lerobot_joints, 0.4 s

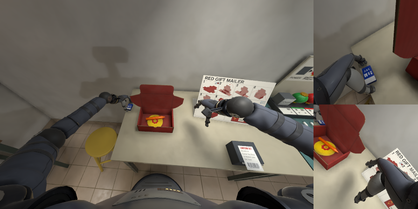R joints 36 68 -45 134 46 -72 48, 447 -242 972, 0 0 -100, 98 20 0, 96, tips 15 -13 123, 24 106 124, 6 106 126, -10 40 66, -22 39 59. L joints 45 36 -56 66 67 -41 9, 649 221 801, -6 -27 -96, -98 22 0, 76, tips 15 -1 124, 23 -92 125, 6 -92 125, -10 -40 66, -21 -39 60. Torso joints 735. Base. Head 0 50. Camera 128 0 1442, 64 0 -77, 0 -100 0
{"right_j1.pos": 36.1, "right_j2.pos": 67.8, "right_j3.pos": -44.9, "right_j4.pos": 133.6, "right_j5.pos": 45.5, "right_j6.pos": -71.6, "right_j7.pos": 48.2, "right_grip.pos": 100, "right_thumb_x.pos": 14.9, "right_thumb_y.pos": -12.6, "right_thumb_z.pos": 122.8, "right_index_x.pos": 23.6, "right_index_y.pos": 105.9, "right_index_z.pos": 124.2, "right_middle_x.pos": 6.2, "right_middle_y.pos": 105.9, "right_middle_z.pos": 125.5, "right_ring_x.pos": -10.0, "right_ring_y.pos": 40.5, "right_ring_z.pos": 66.2, "right_little_x.pos": -21.7, "right_little_y.pos": 38.9, "right_little_z.pos": 59.4, "left_j1.pos": 45.4, "left_j2.pos": 36.5, "left_j3.pos": -55.8, "left_j4.pos": 66.2, "left_j5.pos": 67.2, "left_j6.pos": -40.9, "left_j7.pos": 9.5, "left_grip.pos": 79, "left_thumb_x.pos": 15.2, "left_thumb_y.pos": -1.2, "left_thumb_z.pos": 124.2, "left_index_x.pos": 23.5, "left_index_y.pos": -92.5, "left_index_z.pos": 125.4, "left_middle_x.pos": 6.4, "left_middle_y.pos": -92.2, "left_middle_z.pos": 125.1, "left_ring_x.pos": -9.7, "left_ring_y.pos": -40.1, "left_ring_z.pos": 65.9, "left_little_x.pos": -21.4, "left_little_y.pos": -39.1, "left_little_z.pos": 59.6, "t1.pos": 735.3, "forward.pos": 0.0, "left.pos": 0.0, "turn_left.pos": 0.0, "pan.pos": 0.1, "tilt.pos": 50.1}

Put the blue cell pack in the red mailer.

{"right_j1.pos": 36.1, "right_j2.pos": 67.9, "right_j3.pos": -44.9, "right_j4.pos": 133.6, "right_j5.pos": 45.5, "right_j6.pos": -71.6, "right_j7.pos": 48.2, "right_grip.pos": 100, "right_thumb_x.pos": 15.0, "right_thumb_y.pos": -12.6, "right_thumb_z.pos": 123.4, "right_index_x.pos": 23.4, "right_index_y.pos": 106.3, "right_index_z.pos": 124.2, "right_middle_x.pos": 6.2, "right_middle_y.pos": 106.1, "right_middle_z.pos": 125.5, "right_ring_x.pos": -10.1, "right_ring_y.pos": 40.6, "right_ring_z.pos": 65.5, "right_little_x.pos": -21.4, "right_little_y.pos": 38.8, "right_little_z.pos": 59.3, "left_j1.pos": 45.3, "left_j2.pos": 36.2, "left_j3.pos": -55.8, "left_j4.pos": 65.7, "left_j5.pos": 67.1, "left_j6.pos": -40.5, "left_j7.pos": 9.2, "left_grip.pos": 65, "left_thumb_x.pos": 15.3, "left_thumb_y.pos": -11.2, "left_thumb_z.pos": 124.2, "left_index_x.pos": 23.5, "left_index_y.pos": -83.5, "left_index_z.pos": 125.4, "left_middle_x.pos": 6.4, "left_middle_y.pos": -83.2, "left_middle_z.pos": 125.1, "left_ring_x.pos": -9.7, "left_ring_y.pos": -40.1, "left_ring_z.pos": 66.0, "left_little_x.pos": -20.8, "left_little_y.pos": -38.3, "left_little_z.pos": 58.9, "t1.pos": 735.3, "forward.pos": -0.1, "left.pos": 0.0, "turn_left.pos": 0.0, "pan.pos": 0.2, "tilt.pos": 50.0}
